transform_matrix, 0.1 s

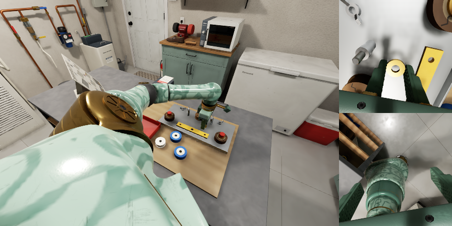R 374 -172 163, 0 0 -100, 0 -100 0, 110. L 468 436 38, 1 -1 -100, -84 -55 0, 29. Base. Head 64 42. Camera 85 75 575, 32 66 -68, 90 -44 0
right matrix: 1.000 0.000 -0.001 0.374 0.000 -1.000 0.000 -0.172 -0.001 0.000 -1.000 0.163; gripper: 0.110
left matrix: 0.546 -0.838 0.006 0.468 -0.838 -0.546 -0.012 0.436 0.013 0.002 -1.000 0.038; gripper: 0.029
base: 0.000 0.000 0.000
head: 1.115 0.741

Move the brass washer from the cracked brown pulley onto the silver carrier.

left matrix: 0.545 -0.838 0.007 0.469 -0.838 -0.545 -0.011 0.436 0.013 0.000 -1.000 0.035; gripper: 0.000
